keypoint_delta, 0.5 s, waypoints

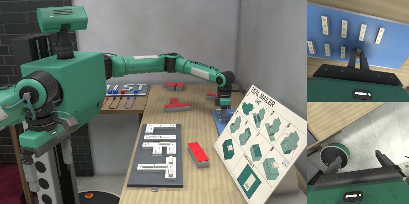R -260 384 603, 0 100 0, -36 0 -93, 110. L 326 587 1345, 0 100 0, -9 0 -100, 13. Base. Camera 606, -1 34 94, 100 4 0

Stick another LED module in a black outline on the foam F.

R500500500500500500500500500 L500482499500499506499500495 B500500500
